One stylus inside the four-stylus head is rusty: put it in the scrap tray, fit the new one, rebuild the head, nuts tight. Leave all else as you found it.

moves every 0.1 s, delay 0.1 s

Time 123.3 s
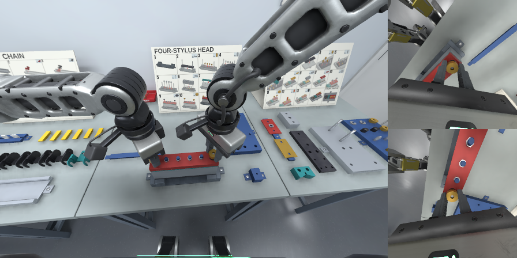C548 R511583297500600500447500585025e551471278 L468583293500600500447500585027e396532290 E500548

hold
R500500499500500500500
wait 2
R500500499500500500510 L500500501501499500510
R500500499500500500508 L500500501501499500506
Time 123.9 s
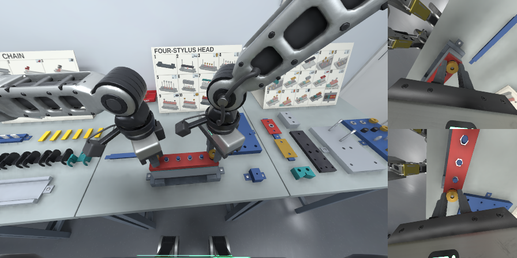C548 R511583297500600501451499587025e550471277 L468583293500600499451501587027e396532290 E500548

hold
hold
R500500501500496500500 L500500500499496500500
R500500500500476500500 L500500500499477500500
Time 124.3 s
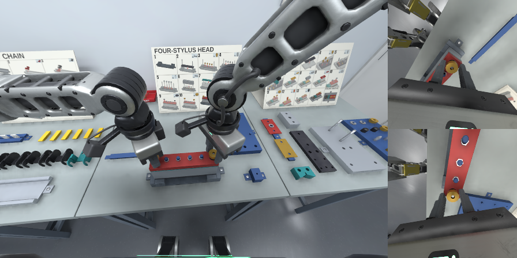C548 R511583297500600501451499587033e550471277 L468583293500600500450500587033e396532290 E500548

R500500500500456500500 L500500500500456500500
R500501500500447500500 L500500500501447500500
R500500500500445500500 L500500500500445500500
R500500500500445499500 L500500500500445500500
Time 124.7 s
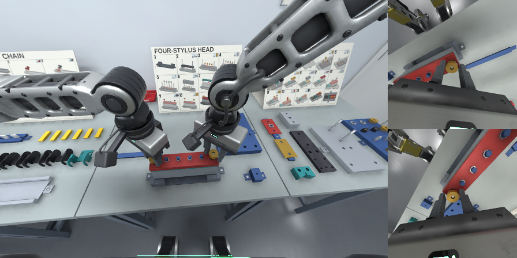C548 R510583297500600500413500549033e557474281 L468583293500600500413500548033e396532290 E500548

R500500500500445499500 L500500500500445500500e500498500
R500500501500445500500 L500500500500445500500
R500500501500445500500 L500500500500444500500
R500501500500445500500 L500500500500444500500
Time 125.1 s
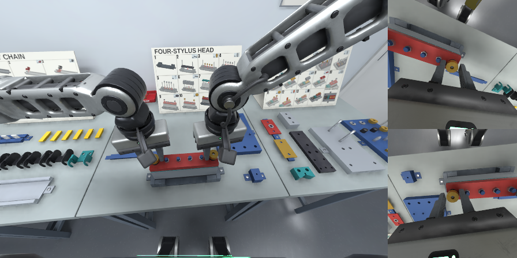C548 R511584297500600500405500468033e565482287 L468584293500600500405500468033e396533290 E500548

R500500500500445500500 L500500499500445500500
R500500500500445500500e510514505 L500500499500445500500e501498501
R500500500499445500500 L500500500500445500500
R500500500499445500500 L500500500500445500500
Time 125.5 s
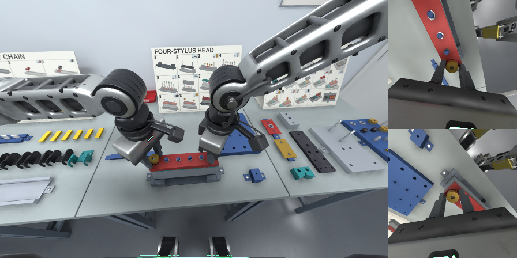C548 R511583297500600501461501408033e570488290 L468583293500600500461500408033e396533290 E500548

R500500500500445500500e507510504 L500500501500445500500
R500500499500445500500 L500500500500445500500
R500500499500445500500 L500500500500445500500e499499500
R500501500500445500500 L500500500500445500500
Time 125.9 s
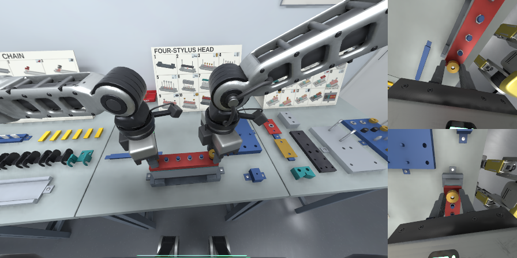C548 R511583297500600500542500409033e574493292 L468583293500600500542500409033e396533290 E500548

R500501500500445500500 L500500500500444500500
R499500500500445500500 L500500500500445500500
R500500500500445500500e504508501 L500500500500445499500e499498500
R500500500500445500500 L500500500500445499500
